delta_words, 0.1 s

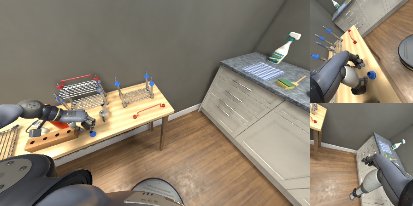R 503 255 86, 0 100 0, 10 0 100, 96, tips 15 -12 123, 21 106 124, 4 106 125, -13 107 122, -28 104 102. L -364 496 275, 0 100 0, -91 0 -41, 30, tips 15 -24 124, 24 -69 125, 7 -69 125, -10 -40 66, -21 -39 59. Camera 576, 0 74 68, 100 0 0

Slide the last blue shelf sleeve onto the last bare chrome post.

R right 0 L down 2 cw 1 open 1t500499500i500500500m500500500r500500500l500500500
